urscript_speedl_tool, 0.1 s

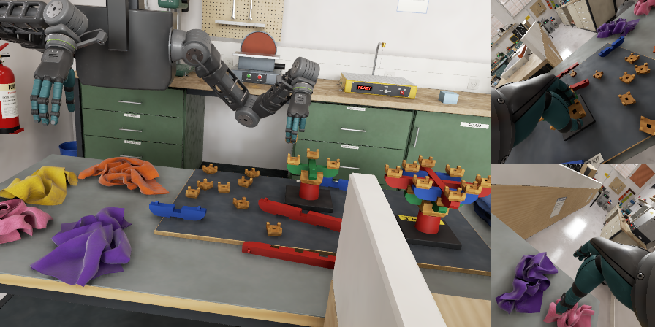R -391 244 929, 0 100 0, 2 0 -100, 96, tips 15 -12 123, 21 106 124, 4 106 125, -13 107 122. L 171 365 1287, 0 100 1, 17 -1 99, 32, tips 15 -22 124, 23 -69 125, 6 -68 125, -10 -41 58. Base. Camera 549, 2 34 94, 100 -7 0

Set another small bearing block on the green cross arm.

speedl(in_tool([0.000, 0.000, 0.000, 0.00, 0.00, 0.00]), a=5) # right
rq_move(0) # right
set_thumb([0.000, 0.000, 0.000]) # right
set_index([0.000, 0.000, 0.000]) # right
set_middle([0.000, 0.000, 0.000]) # right
set_ring([0.000, 0.000, 0.000]) # right
speedl(in_tool([-0.112, -0.205, -0.046, 0.00, 0.00, 0.00]), a=5) # left
rq_move(209) # left
set_thumb([0.000, 0.000, 0.000]) # left
set_index([0.000, 0.000, 0.000]) # left
set_middle([0.000, 0.000, 0.000]) # left
set_ring([0.000, -0.008, -0.016]) # left
set_base([0.000, 0.000, 0.00])
